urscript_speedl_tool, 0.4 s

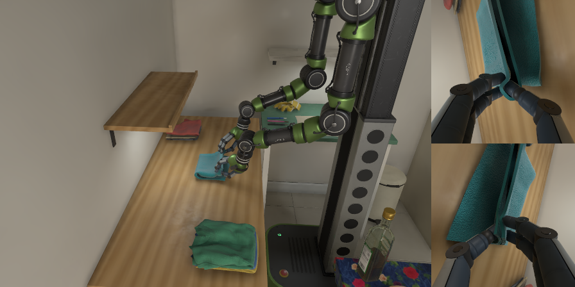R 28 830 1339, -69 60 -41, -52 -80 -30, 0, tips 0 -9 146, 12 8 147, -12 7 147. L 11 831 1172, -66 61 44, 51 80 -33, 0, tips 0 9 146, 12 -5 147, -12 -5 148. Base. Camera 891, 0 51 86, 100 1 0

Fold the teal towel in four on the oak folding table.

speedl(in_tool([0.004, -0.012, 0.002, 0.02, 0.00, 0.00]), a=5) # right
rq_move(255) # right
set_thumb([0.000, 0.000, 0.000]) # right
set_index([0.000, 0.000, 0.000]) # right
set_middle([0.000, 0.000, 0.000]) # right
speedl(in_tool([0.003, 0.009, 0.002, 0.00, 0.00, 0.00]), a=5) # left
rq_move(255) # left
set_thumb([0.000, 0.000, 0.000]) # left
set_index([0.000, 0.000, 0.000]) # left
set_middle([0.000, 0.000, 0.000]) # left
set_base([0.000, 0.000, 0.000])
